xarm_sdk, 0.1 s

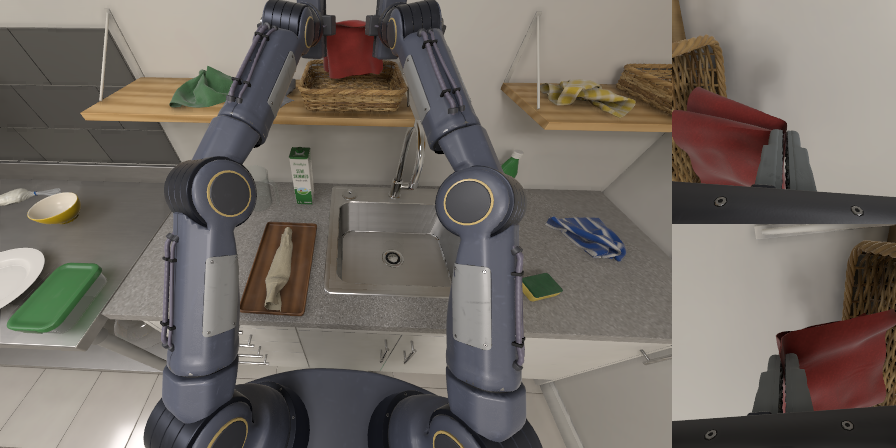R 790 -50 582, 97 22 -11, -12 0 -99, 3. L 789 66 582, 97 -20 -12, 12 0 99, 3. Base. Head 3 48. Camera 54 4 693, 67 3 -74, 5 -100 0
right.set_servo_cartesian([790.3, -49.8, 582.1, -96.5, 1.5, -77.5])
right.set_gripper_position(21)
left.set_servo_cartesian([788.9, 66.2, 581.6, 96.7, 1.5, 78.4])
left.set_gripper_position(23)
base.move(0.0, 0.0, 0.0)
head.move(3.0, 47.8)

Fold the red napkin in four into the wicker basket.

right.set_servo_cartesian([802.8, -50.2, 566.6, -96.0, 1.3, -78.0])
right.set_gripper_position(0)
left.set_servo_cartesian([802.2, 66.6, 565.9, 95.8, 1.2, 78.3])
left.set_gripper_position(26)
